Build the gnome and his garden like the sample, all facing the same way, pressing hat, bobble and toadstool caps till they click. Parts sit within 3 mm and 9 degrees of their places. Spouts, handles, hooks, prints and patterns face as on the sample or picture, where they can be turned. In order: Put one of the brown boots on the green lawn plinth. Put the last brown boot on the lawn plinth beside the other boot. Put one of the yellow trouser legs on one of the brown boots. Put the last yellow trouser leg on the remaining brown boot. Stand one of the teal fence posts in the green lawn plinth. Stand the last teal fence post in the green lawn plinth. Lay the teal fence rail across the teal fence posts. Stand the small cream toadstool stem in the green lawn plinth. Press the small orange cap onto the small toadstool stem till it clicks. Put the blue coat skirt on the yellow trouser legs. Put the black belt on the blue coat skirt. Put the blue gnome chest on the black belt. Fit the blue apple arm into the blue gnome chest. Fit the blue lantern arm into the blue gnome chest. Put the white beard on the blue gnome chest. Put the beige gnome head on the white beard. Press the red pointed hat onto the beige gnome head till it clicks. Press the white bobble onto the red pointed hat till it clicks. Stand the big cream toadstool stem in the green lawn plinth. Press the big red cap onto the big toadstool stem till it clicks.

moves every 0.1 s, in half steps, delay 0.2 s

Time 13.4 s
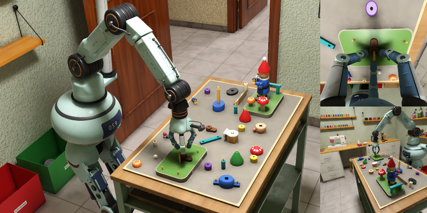C531 R500760597501600499412501453032t500476647i522512647m479512647e451641644

R547488582502496502500
R557510597
R560528603502498500500
R560536603502496500500
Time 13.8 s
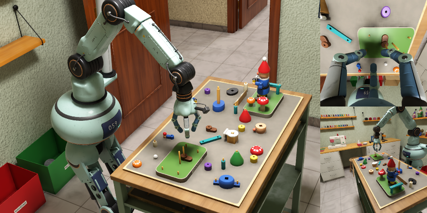C531 R506749610501600499413500451040t500472647i524514647m476514647e451635653

R558542603502496500500
R556544598502496500500
R552546591
R544546578
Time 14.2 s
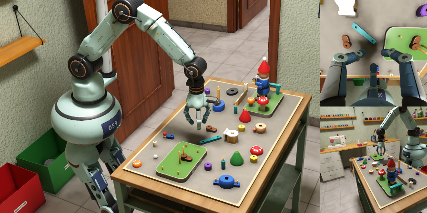C531 R519757632499600499414499449040t500472647i524514647m476514647e459638661

R532542557502498498500
R520536534
R507522516
hold
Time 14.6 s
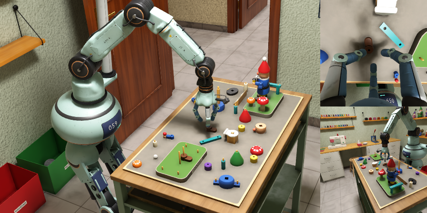C531 R528766649499600500415499448040t500472647i524515647m476514647e468645667

hold
hold
R502510498500502500500
R502522498500504500500
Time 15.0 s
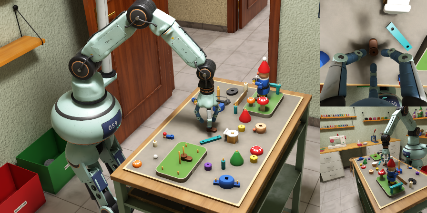C531 R529769651499600500415500448040t500472647i524515647m476514647e470646667

R502526498
R502520498500502500500
R502514498
R500512500
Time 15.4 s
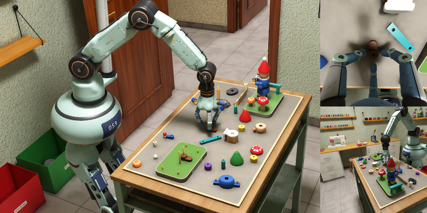C531 R530773650499600500414499449040t500472647i524515647m476514647e471649667

hold
R500502500
Rt500506500i495497500m506497500
Rt500512500i490494500m511494500
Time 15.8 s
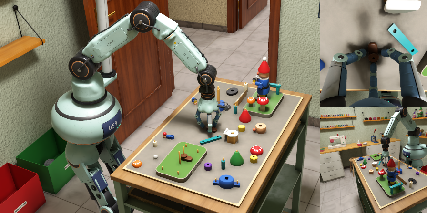C531 R530775650499600500414499450040t500472647i524515647m476514647e473650666

Rt500512500i489494500
Rt500504499i495497498m505497498
Rt500505497i491495495m509495495
Rt500509495i486492492m514492492
